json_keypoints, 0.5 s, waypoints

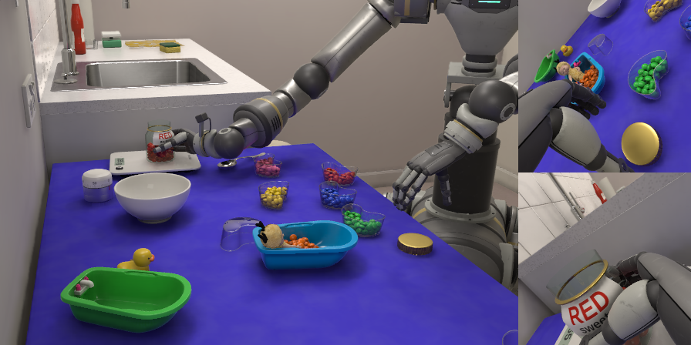R 452 -742 61, 40 -89 -23, -91 -42 5, 81, tips 13 -11 103, 17 89 104, 3 90 105, -10 90 102, -23 85 87. L 701 -83 93, 0 1 -100, -42 91 1, 76, tips 12 5 105, 18 -84 105, 3 -83 105, -11 -83 102, -23 -83 88. Camera 1684 -51 473, -89 -31 -33, -33 95 1
{"right": {"points": [403.8, -636.1, 88.6, 497.4, -721.2, 58.1, 406.4, -763.7, 63.0], "thumb": [12.9, -10.6, 103.1], "index": [17.3, 89.4, 104.1], "middle": [3.4, 89.7, 104.9], "ring": [-10.3, 90.0, 102.4], "little": [-22.8, 85.2, 87.2]}, "left": {"points": [701.5, -84.2, 212.9, 681.2, -39.9, 93.2, 721.2, -126.6, 92.5], "thumb": [12.2, 4.7, 104.8], "index": [17.6, -83.6, 105.3], "middle": [3.3, -83.2, 105.3], "ring": [-10.6, -83.3, 102.0], "little": [-23.3, -83.4, 88.3]}}

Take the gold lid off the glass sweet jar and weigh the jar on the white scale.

{"right": {"points": [398.9, -626.8, 92.7, 492.5, -711.8, 62.1, 401.4, -754.3, 67.1], "thumb": [12.8, -10.6, 103.6], "index": [17.3, 89.8, 104.0], "middle": [3.5, 89.1, 105.8], "ring": [-10.2, 89.1, 102.4], "little": [-23.6, 87.8, 85.6]}, "left": {"points": [701.5, -84.3, 212.6, 681.2, -40.1, 92.9, 721.2, -126.7, 92.2], "thumb": [12.3, 4.7, 104.8], "index": [17.6, -83.7, 105.3], "middle": [3.3, -82.6, 105.0], "ring": [-9.8, -83.5, 102.0], "little": [-23.0, -83.1, 87.8]}}
